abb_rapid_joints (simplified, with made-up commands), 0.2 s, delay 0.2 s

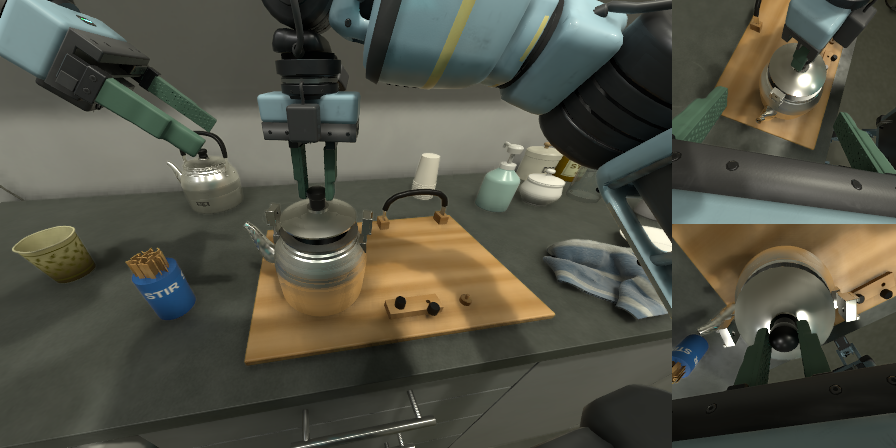R joints 146 18 -92 81 -60 104 89, 472 -73 206, 1 -1 -100, -40 -92 1, 28. L joints 141 35 -81 83 -46 76 -28, 492 61 291, 4 -71 -70, -100 -7 0, 110. Torso joints 443. Base. Head -15 34. Camera 179 -23 347, 80 -21 -56, -26 -97 0
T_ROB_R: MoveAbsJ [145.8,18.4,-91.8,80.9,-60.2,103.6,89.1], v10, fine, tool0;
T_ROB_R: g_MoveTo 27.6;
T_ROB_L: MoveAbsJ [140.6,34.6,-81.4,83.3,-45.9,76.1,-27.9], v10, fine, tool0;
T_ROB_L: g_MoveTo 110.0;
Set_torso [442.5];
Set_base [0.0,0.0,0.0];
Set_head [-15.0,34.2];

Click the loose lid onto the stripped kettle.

T_ROB_R: MoveAbsJ [144.4,19.5,-92.3,84.0,-61.1,101.7,90.5], v80, fine, tool0;
T_ROB_R: g_MoveTo 0.5;
Set_head [-15.0,34.0];
